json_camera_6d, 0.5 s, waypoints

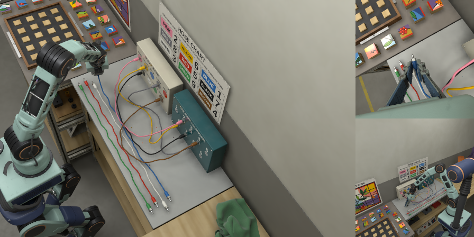R -375 -218 1875, -17 16 97, 96 -20 20, 14. Base. Camera 1543, 6 -56 -83
{"arm": {"position": [-0.375, -0.218, 1.875], "rotation": [-0.225, -0.968, 0.115, 0.959, -0.199, 0.199], "gripper": 0.014}, "base": [0.000, 0.000, 0.000]}

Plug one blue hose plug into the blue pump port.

{"arm": {"position": [-0.314, -0.237, 1.779], "rotation": [0.231, -0.961, 0.150, 0.972, 0.222, -0.074], "gripper": 0.000}, "base": [0.000, 0.000, 0.000]}
